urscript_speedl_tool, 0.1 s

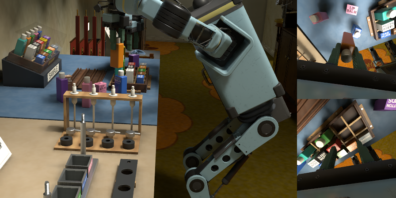R -55 377 1897, 0 100 0, 44 0 90, 52. L -103 309 1562, 1 100 -1, 63 0 78, 30. Base. Camera 525, 1 31 95, 100 -4 0

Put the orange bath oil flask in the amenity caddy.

speedl(in_tool([0.038, 0.139, 0.034, 0.02, 0.01, -1.37]), a=5) # right
rq_move(135) # right
speedl(in_tool([0.163, 0.151, -0.025, -0.03, -0.01, 1.09]), a=5) # left
rq_move(200) # left
set_base([0.000, 0.000, 0.00])
